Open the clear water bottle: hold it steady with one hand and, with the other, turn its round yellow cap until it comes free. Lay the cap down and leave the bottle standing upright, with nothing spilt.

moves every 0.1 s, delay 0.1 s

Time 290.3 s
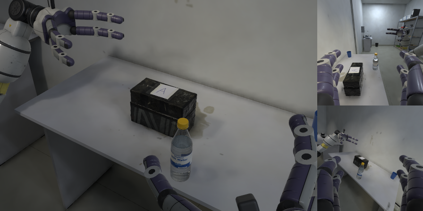C535 R529592342496507600595469506202t529383735i529616735m471616735r471384735e518696219 L450605493583507445445501417202t529617735i529383734m471383734r471617734e326689485

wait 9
R500501500t500501500i500499500m500499500r500501500 L501500499t500499500i500501500m500501500r500499500
R500504503t500512500i500488500m500488500r500512500 L506499496501501501500t500488500i500512500m500512500r500488500
R499508506500500501500 L512498491501503502500i500512500m500512500r500488500
R499513511499500501500t500510499i500489499m500489499r500511499 L520497485502505503500t500490500i500511500m500511500r500489500
R498518513499500502500t500506499i500490499m500490499r500510499 L526497479503507504500t500494500i500511500m500511500r500489500
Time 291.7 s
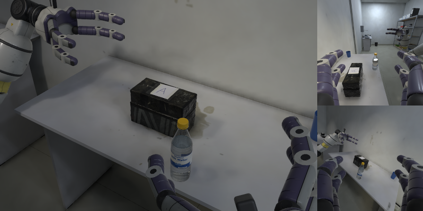C535 R529593343496507600595469506186t529394735i529606735m471606735r471394735e517697219 L452605491582508443443501418187t529607735i529394735m471394735r471606735e328688487

R498523517499500502500t500505500i500489500m500489500r500511500 L534495473505508505500t500495500i500511500m500511500r500489500
R497527519498500503500t500506500i500488500m500488500r500512500 L538495468506509506500t500494500i500511500m500511500r500489500
R497528521498500503500t500508500i500488500m500488500r500512500e486514508 L538495465507510507500t500493500i500511500m500511500r500489500e544472510
R497529521498500503500t500508500i500488500m500488500r500512500e485515508 L538496463507510507500t500492500i500511500m500511500r500489500
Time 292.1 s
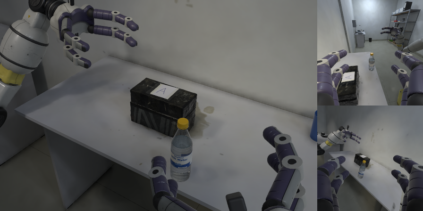C535 R528603351495509600596472507166t529401734i529593735m471593735r471407735e513702221 L465604480573518434433501426167t529599735i529406735m471406735r471593735e341679492

R498529521498500503500t500508500i500488500m500488500r500512500e486514507 L537497461507509507500t500492500i500511500m500511500r500489500
R497528520498500503500t500508500i500488500m500488500r500512500e486512506 L535496459508510506500t500492500i500511500m500511500r500489500
R497529521497500503500t500509500i500489500m500489500r500511500e487511506 L534497459509510506500t500491500i500512500m500512500r500488500
R497529521497500503500t500510500i500495500m500495500r500505500 L534498458510510506500t500491500i500512500m500512500r500488500
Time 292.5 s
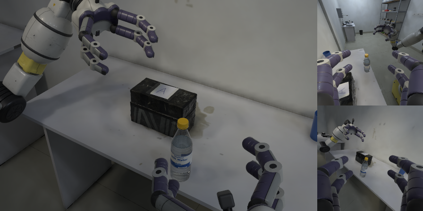C535 R527615360494511599597476508140t529412734i529578734m471578734r471422734e506708224 L481603463558532425421501439142t529588735i529420735m471420735r471580735e362666494

R497529521497500503500t500510500i500496500m500496500r500504500 L533499456511510506500t500491500i500512500m500512500r500488500
R498528521497500503500t500510500 L531499455512510506500t500491500i500512500m500512500r500488500e540460496
R498528520498500503500t500500501i500494500m500494500r500506500 L529500455513510505500t500490500i500512500m500512500r500488500e533453499
R497529521497500504500t500507500i500484499m500484499r500516499 L529501454514511505500t500490500i500512500m500512500r500488500e531442500
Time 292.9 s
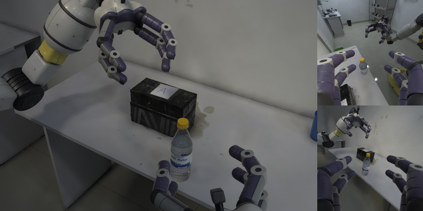C535 R525627369493514599598481509120t529425734i529571734m471571734r471429734e501712227 L494603444541548423411501454116t529576735i529435735m471435735r471565735e382650492

R497528520497501504500t500502500i500497500m500497500r500503500 L528503454516512506500t500489500i500512500m500512500r500488500e537444490
R497528521497501503500t500513499i500490499m500490499r500510499 L527505455519512505500t500489500i500512493m500512493r500488493
R498529522497500504500t500501500i500509501m500509501r500491501e490508511 L527508457523513505500t500488500i500512486m500512486r500488486
R498528521496500504500t500499500e492508512 L527510462526514504500t500488499i500513477m500513477r500487477
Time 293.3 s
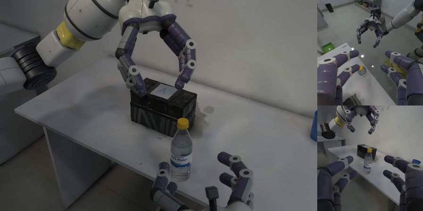C535 R524639379493517598599486510105t529431735i529562734m471562734r471438734e495716230 L505606424520568430404501473086t529562735i529451733m471451733r471549733e400626487

R498527520496500504500 L523511477527512503500t500488495i500504490m500504490r500496490
R497526521496501504500t500498500e498501505 L520513491528510502500t500488487i500503491m500503491r500497491e523441475
R498528522496501505500e492505511 L517514510530508500500t500489483i500502496m500502496r500498496e506433487
R497527522496501505500e490507515 L514514526530506499500t500490483i500500499m500500499r500500499e496433493
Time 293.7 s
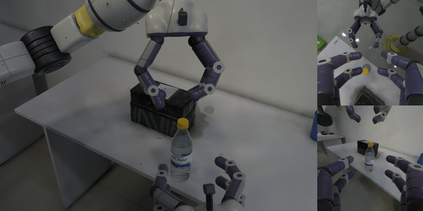C535 R523651388491521597599493511113t529430735i529569735m471569735r471431735e493719235 L515612415502590457400499495059t529546729i529462715m471462715r471538715e417602472

R498524519496500504500e492505513 L508511535525503498500t500492497i500505497m500505497r500495497e489445499
R499521517497500503500e496503510 L505509535519501498500t500503506i500501499m500501499r500499499e485457503
R499515512e496503506 L502505528513500497500t500501500e485468505
R498511508 L501503520508500498500t500499491e486477505
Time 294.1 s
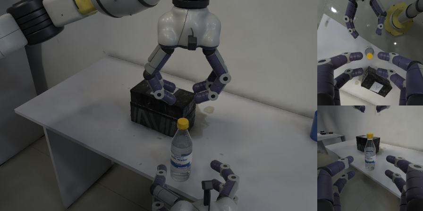C535 R522662397489525596599500511114t529430735i529570735m471570735r471430735e489721240 L519618429498600492400498503045t529537719i529466710m471466710r471534710e416578468

R500506504499501500500 L500502512504500498500t500497491r500501500e491487505
Le495495504
hold
hold
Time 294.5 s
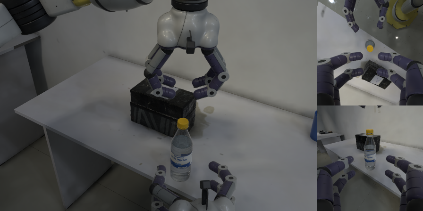C535 R522665399490526596599500510114t529430735i529570735m471570735r471430735e488722241 L519619435499600499400499503045t529536711i529465710m471465710r471535710e412572469

R499501508t500505500i500496500m500496500r500504500 L500503500
R498504517t500512500i500488500m500488500r500512500 L500508501e497496502
R497507526t500512500 L501513502e495492502
R498509531t500512500i500488500m500488500r500512500 L501515501500501500500
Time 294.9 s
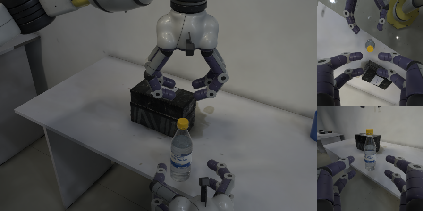C535 R521666403490526596599500511104t529435735i529565735m471565735r471435735e488722244 L519621435500600500400500503045t529536711i529465710m471465710r471535710e412571470

R497510534t500503499i500496499m500496499r500504499 L501516501
R497510535t500509499i500486498m500486498r500514498e494501527 L500519502
R497508530t500502500i500496500m500496500r500504500 L500515501
R497507525t500510499i500487498m500487498r500514498 L500511500500501499500
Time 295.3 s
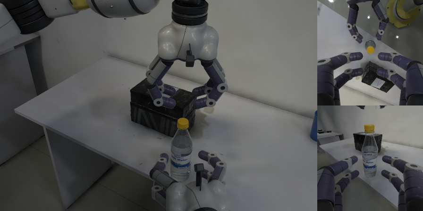C535 R520670417489526596599500511082t529446734i529553734m471553734r471447734e487722255 L519628435499600500400499504045t529536711i529465710m471465710r471535710e411572471

R498506518t500499501i500503501m500503501r500497501 L500509499
R499503513 L500508500
R500501506
hold
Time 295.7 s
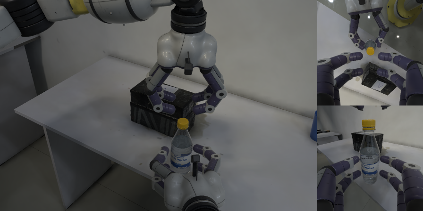C535 R519672426490526596599500511074t529450735i529549734m471549734r471451734e486722261 L519632435500600500400500504045t529536711i529465710m471465710r471535710e410575472

hold
Rt500505500i500495500m500495500r500505500
hold
Rt500506500i500495500m500495500r500505500
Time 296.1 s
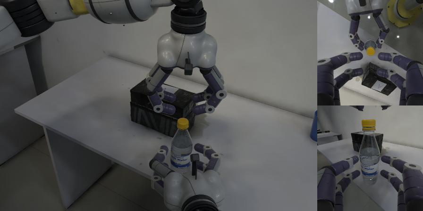C535 R519672426490526596599500510077t529449735i529551735m471551735r471449735e486722261 L519632435500600500400500504045t529536711i529465710m471465710r471535710e410575473

R500500500t500506500i500495500m500495500r500505500
Rt500506500i500495500m500495500r500505500
Rt500506500i500495500m500495500r500505500
Rt500500499i500495500m500495500r500501500
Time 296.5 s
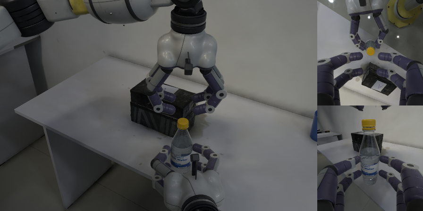C535 R519672426490526596599500510061t529457735i529544735m471544735r471456735e486722261 L519632435500600500400500504045t529536711i529465710m471465710r471535710e410575473

Rt500499500i500495500m500495500r500499500
Rt500509497i500490497m500490497r500511497
Rt500518495i500481494m500480494r500524493
Rt500524493i500472491m500472491r500533490
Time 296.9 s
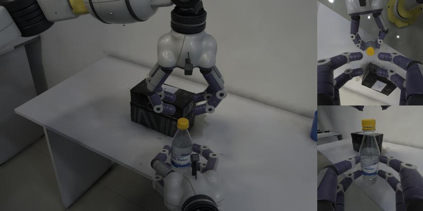C535 R519672426490526596599500510056t529458735i529540735m471540735r471457735e486722261 L519632435500600500400500504045t529536711i529465710m471465710r471535710e410575473

Rm500472491
R500500500i500472491m500472491r500529491
Rt500519494m500471491
Rr500527491
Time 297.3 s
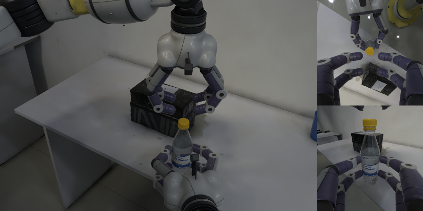C535 R519672426490526596599500510050t529463734i529539734m471539734r471461734e486722261 L519632435500600500400500504045t529536711i529465710m471465710r471535710e410575473

L500501500t500495500i500505500m500505500r500495500
L500505499
L500509498t500495500r500495500
L500512498t500500499i500502499m500502499r500498499
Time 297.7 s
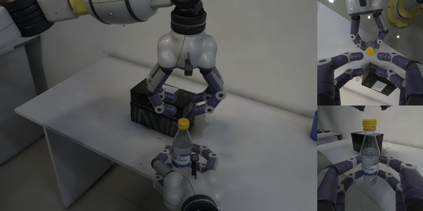C535 R519672426490526596599500510050t529463734i529539734m471539734r471461734e486722261 L519633435500600500400500504038t529532711i529468710m471468710r471532710e410575473

L500513498t500496498i500508497m500508497r500492497
L500512499t500500499i500503499m500503499r500497499
L500509500t500496499i500508498m500508498r500492498
Lt500501501i500496502m500496502r500504502
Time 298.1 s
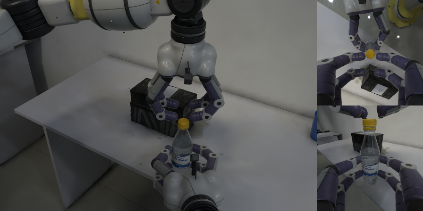C535 R519672426490526596599500510050t529463734i529539734m471539734r471461734e486722261 L519638434500600500400500504029t529529709i529474709m471474709r471526709e411578474

hold
L500500500t500496501i500497502m500502502r500498502
Li500499501m500504501r500496501
Lt500494500m500505500r500495500
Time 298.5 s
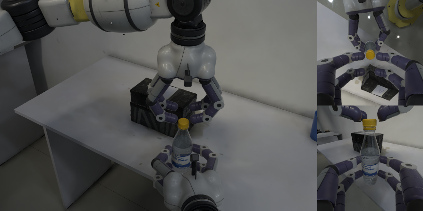C535 R519672426490526596599500510050t529463734i529539734m471539734r471461734e486722261 L519639434500600500400500504031t529528710i529471710m471472710r471528710e410578474

Lt500501500m500505500r500495500
Lt500501500m500505500r500495500
Lm500505500r500495500
Lm500505500r500495500
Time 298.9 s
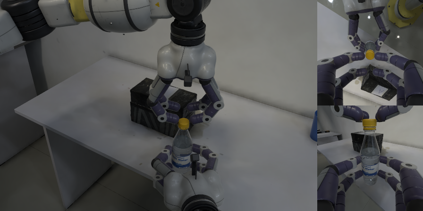C535 R519672426490526596599500510050t529463734i529539734m471539734r471461734e486722261 L519639434500600500400500504028t529526710i529471711m471479711r471521711e410578474

Lm500505500r500495500
Lm500505500r500495500
Lm500505500r500495500
Lm500505500r500495500
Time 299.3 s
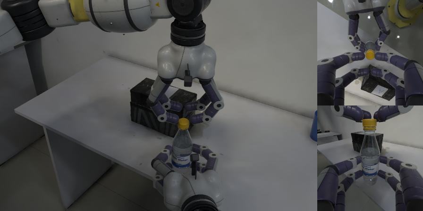C535 R519672426490526596599500510050t529463734i529539734m471539734r471461734e486722261 L519640434500600500400500504028t529526710i529471711m471485711r471515711e410578474

Lt500498500i500501500m500501500r500499500
Lt500496499i500505498m500503498r500497498
Lm500503497r500497497
Lt500496499i500505499m500504498r500496498
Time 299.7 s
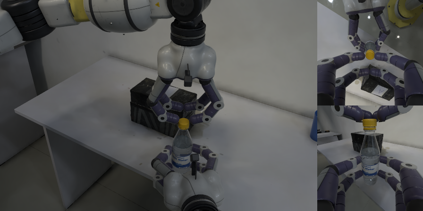C535 R519672426490526596599500510050t530463734i529539734m471539734r471461734e486722261 L519639434500600500400500504027t529525711i529472711m471488711r471512711e410578474

Lt500496499i500504499
hold
hold
L500503500m500504498r500496498
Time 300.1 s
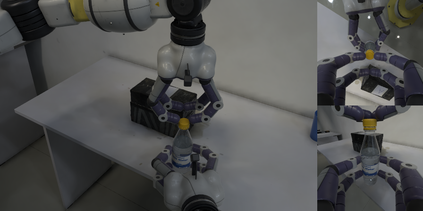C535 R519672426490526596599500510050t530463734i529539734m471539734r471461734e486722261 L519639434500600500400500505023t529523711i529475710m471489710r471511710e410578474

L500505500
L500507500
L501509500
L501509501
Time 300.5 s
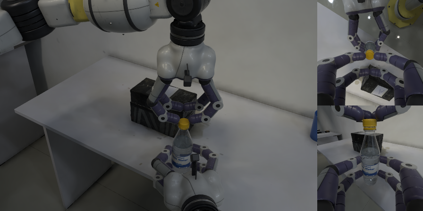C535 R519672426490526596599500510050t530463734i529539734m471539734r471461734e486722261 L519640434500600500400500505023t529523710i529474710m471489710r471511710e410579474

L501510501
hold
hold
hold
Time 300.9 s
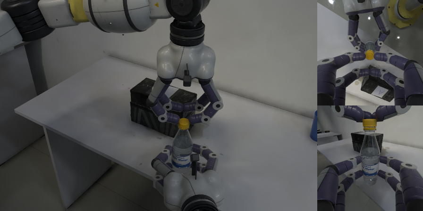C535 R519672426490526596599500510050t530463734i529539734m471539734r471461734e486722261 L519640434501600499400501505023t529523709i529474709m471489710r471511710e410579475

L501510500
hold
L501511500
hold
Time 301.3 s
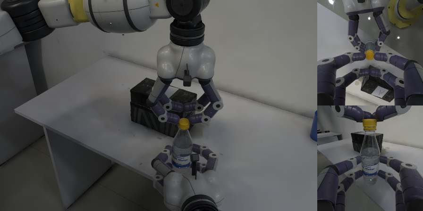C535 R519672426490526596599500510050t530463734i529539734m471539734r471461734e486722261 L519640434501600499400501505023t529523709i529474709m471489710r471511710e410579475

hold
L501512500
hold
hold
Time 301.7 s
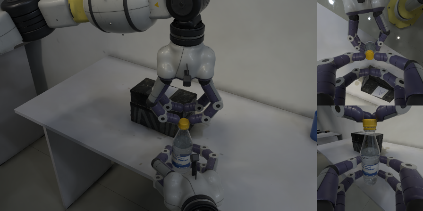C535 R519672426490526596599500510050t530463734i529539734m471539734r471461734e486722261 L519640434501600498400501505023t529523709i529474708m471489710r471511710e410580475

L501504501
L501499501t500498501i500503501m500503499r500497499
L501499500t500499500i500501500m500501500r500499500
Lt500501499i500499499m500499500r500501500
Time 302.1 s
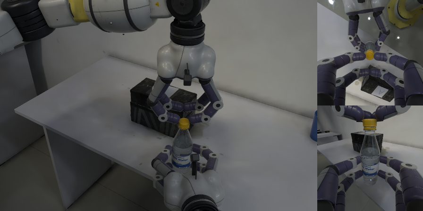C535 R519672426490526596599500510050t530463734i529539734m471539734r471461734e486722261 L519640435500600499400500505023t529523710i529474710m471489710r471511710e410579474

L500500500t500503499i500496499m500497500r500503500
Lt500506500i500494499m500495499r500505499
Lt500514501i500487510m500479500r500521500
Lt500508501i500491504
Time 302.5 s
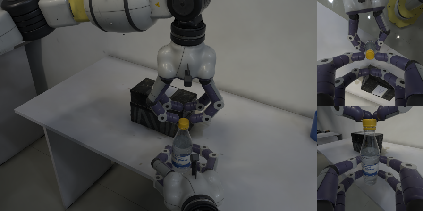C535 R519672426490526596599500510050t529463734i529539734m471539734r471461734e486722261 L519639434500600500400500504029t529526709i529471709m471486710r471514710e410579474

Li500498499
Li500503495
Lt500499500m500498500r500502500
hold
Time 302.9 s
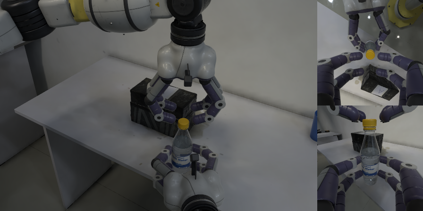C535 R519672426490526596599500510050t529463734i529539734m471539734r471461734e486722261 L519639434500600500400500504044t529535710i529465711m471467710r471533710e410579474

L501499500500502500500
L501498500500504500500
hold
L500499500500501500500
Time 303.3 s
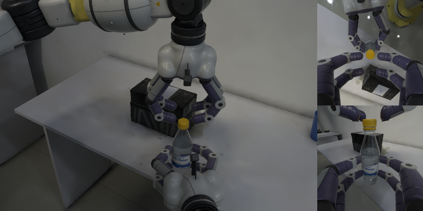C535 R519672426490526596599500510050t529463734i529539734m471539734r471461734e486722261 L520639435500600500400500507043t529534710i529466711m471466710r471534710e411578474

L500500500
hold
hold
L500502500t500498499i500502499m500502499r500498499
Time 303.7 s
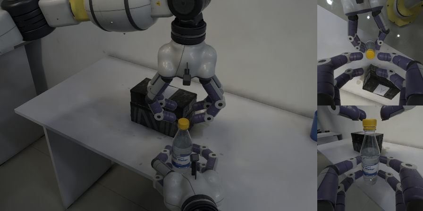C535 R519672426490526596599500510050t529463734i529539734m471539734r471461734e486722261 L520639435500600500400500508043t529534710i529466711m471466710r471534710e411578474

L500503500t500495498i500508497m500508497r500492497
Lt500495500i500505500m500505500r500495500
Lt500497501i500504501m500504501r500496501
Lt500498502i500503502m500503502r500497502
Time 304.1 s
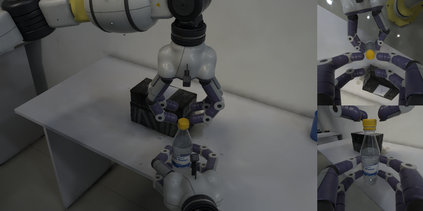C535 R519672426490526596599500510050t529463734i529539734m471539734r471461734e486722261 L520640434500600500400500508033t529530709i529471709m471472709r471528709e411579474

Lt500498501i500504501m500504501r500496501
Lt500497500i500505500m500505500r500495500
Lt500496500i500505500m500505500r500495500
Rm500471490 Lt500496500i500501500m500505500r500495500
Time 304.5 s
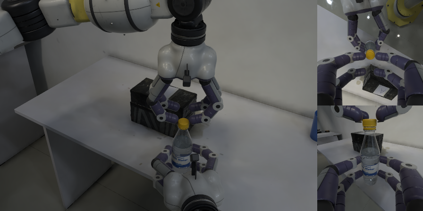C535 R519672426490526596599500510050t529463734i529539734m471539734r471461734e486722261 L520640434500600500400500508027t529527711i529475711m471476711r471524711e411579474

Lt500501500m500505500r500495500
Lm500505500r500495500
Lm500505500r500495500
Lm500505500r500495500
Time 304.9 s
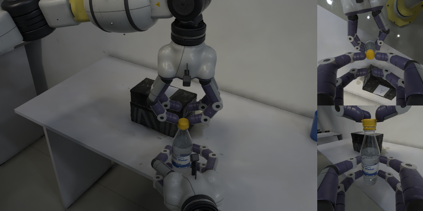C535 R519672426490526596599500510050t529463734i529539734m471539734r471461734e486722261 L520639434500600500400500508026t529526711i529475711m471482711r471518711e411579474

Lm500505500r500495500
Lm500505500r500495500
Lm500505500r500495500
Lt500495498i500505497m500503497r500497497
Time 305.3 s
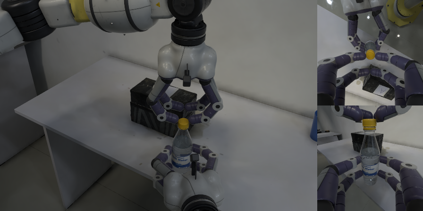C535 R519672426490526596599500510050t529463734i529539734m471539734r471461734e486722261 L520640434500600500400500508026t529527711i529475711m471488711r471512711e411579474

hold
Lt500494499i500506498m500503498r500497498
hold
hold
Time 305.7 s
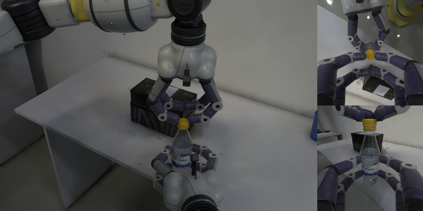C535 R519672426490526596599500510050t529463734i529539734m471539734r471461734e486722261 L520639434500600500400500508022t529524710i529476710m471489709r471511709e411579474

Li500507498
Lm500503498r500497498
hold
hold
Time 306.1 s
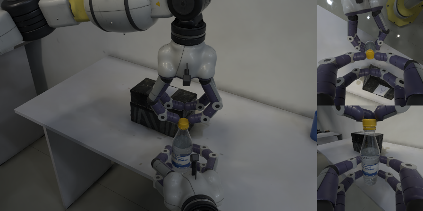C535 R519672426490526596599500510050t529463734i529539734m471539734r471461734e486722261 L520639434500600500400500508022t529524711i529476711m471489710r471511710e411579474

L500504500
L500506500
L500508500
L501510500
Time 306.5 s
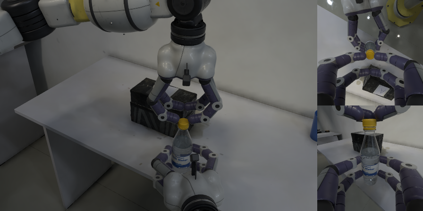C535 R519672426490526596599500510050t529463734i529539734m471539734r471461734e486722261 L520639434500600500400500508022t529524711i529476711m471489710r471511710e411579474

L501511500
L500511500
L500511500
hold
